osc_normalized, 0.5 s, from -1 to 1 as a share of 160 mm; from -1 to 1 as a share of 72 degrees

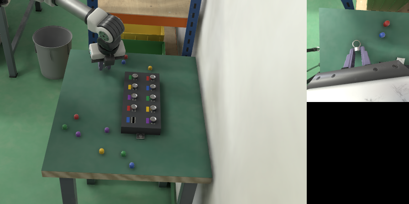R 715 153 827, -4 37 -93, 99 11 0, 19. Camera 577 -927 1701, 21 69 -69, 97 -22 8

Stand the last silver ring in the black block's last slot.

[0.092, -0.322, 0.243, -0.187, -0.047, 0.227, 0.68]
